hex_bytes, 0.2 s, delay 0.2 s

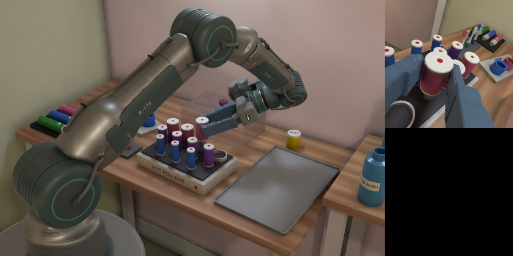R 23 652 1143, -91 41 3, 2 -4 100, 35. Base. Camera 780, -1 51 86, 100 2 0

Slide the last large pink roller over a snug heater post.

74E7FD855800800800FF1800800800
